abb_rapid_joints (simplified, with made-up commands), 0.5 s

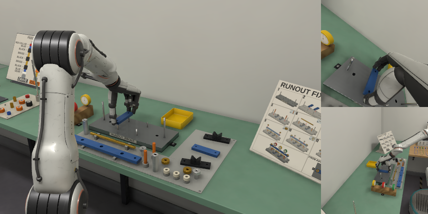R joints -26 16 102 -40 37 39, 660 249 55, 1 1 -100, 100 -1 1, 104, tips 21 5 177, 34 130 178, 9 130 178, -14 60 80, -31 59 72. Torso joints 373. Base. Camera -307 -487 651, 79 45 -42, 49 -87 0
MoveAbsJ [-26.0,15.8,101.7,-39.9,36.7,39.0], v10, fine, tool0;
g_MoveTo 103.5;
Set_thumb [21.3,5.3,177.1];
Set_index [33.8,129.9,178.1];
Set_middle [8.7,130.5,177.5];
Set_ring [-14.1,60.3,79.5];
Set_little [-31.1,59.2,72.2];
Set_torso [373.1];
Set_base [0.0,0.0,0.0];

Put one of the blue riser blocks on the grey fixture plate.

MoveAbsJ [-26.0,16.5,102.6,-40.8,35.1,41.1], v30, fine, tool0;
g_MoveTo 88.9;
Set_thumb [23.3,44.1,174.0];
Set_index [32.8,108.6,178.1];
Set_middle [8.5,112.4,175.7];
Set_ring [-14.4,60.7,79.4];
Set_little [-30.6,59.2,72.1];
Set_base [0.0,-0.1,0.0];
